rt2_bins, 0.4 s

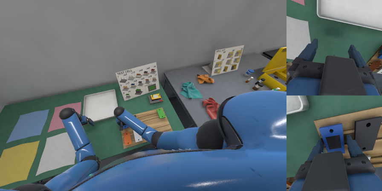R 429 49 828, 0 0 -100, -3 -100 0, 71. L 465 336 907, 0 0 -100, -1 -100 0, 94. Base. Head -17 54. Camera 100 -21 1657, 55 -17 -81, -30 -95 0

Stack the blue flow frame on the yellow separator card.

0 128 128 128 128 128 128 80 128 128 128 128 128 128 0 128 128 128 128 128
